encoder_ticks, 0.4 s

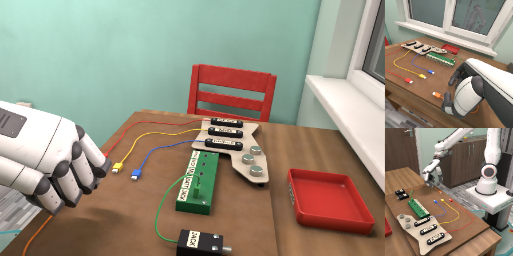R joints 49 -4 133 -103 -68 116, 437 -135 816, 4 40 -92, 99 9 8, 11, tips 24 44 155, 25 90 157, 9 62 105, -14 57 94, -30 55 85. Torso joints 317. Base. Camera 673 -515 1106, -12 91 -40, 99 15 6
2601,2000,3561,872,1278,3370,11,24,44,155,25,90,157,9,62,105,-14,57,94,-30,55,85,317,0,0,2048

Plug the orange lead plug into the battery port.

2607,2007,3579,845,1306,3447,11,24,43,155,24,89,156,9,62,105,-14,58,93,-30,56,84,317,0,0,2048
